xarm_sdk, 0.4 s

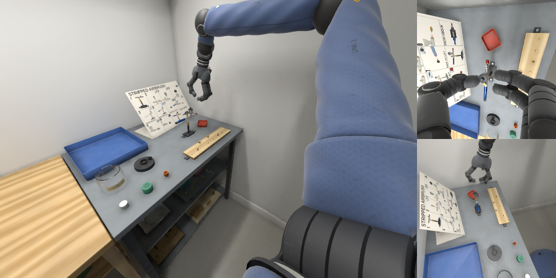R 849 -464 228, 25 8 -96, -92 -30 -27, 25, tips 0 -24 159, 15 23 160, -15 23 160. Base. Camera 129 -56 467, 70 -47 -54, -56 -83 0
arm.set_servo_cartesian([848.7, -463.9, 228.2, -164.6, -0.3, -72.1])
arm.set_gripper_position(137)
arm.move_thumb(0.0, -24.4, 158.8)
arm.move_index(15.2, 22.7, 159.8)
arm.move_middle(-15.2, 22.7, 159.8)
base.move(0.0, 0.0, 0.0)

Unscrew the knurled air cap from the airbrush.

arm.set_servo_cartesian([851.2, -458.5, 168.4, -153.1, 0.0, -72.1])
arm.set_gripper_position(138)
arm.move_thumb(0.0, -23.8, 158.0)
arm.move_index(15.2, 22.9, 159.9)
arm.move_middle(-15.2, 22.9, 159.9)
base.move(0.1, 0.0, 0.0)
